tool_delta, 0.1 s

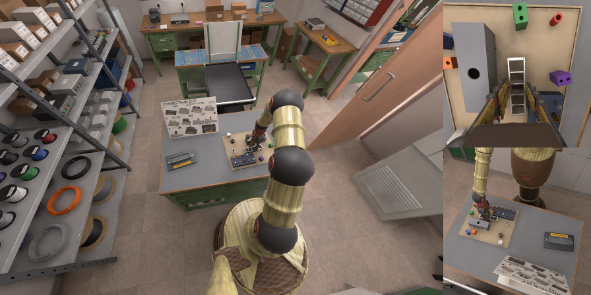R 256 986 620, 0 100 -1, 28 -1 -96, 40. Base. Camera 1028, 0 85 53, 100 0 0

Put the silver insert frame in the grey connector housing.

R499501500501500500488 B500500500
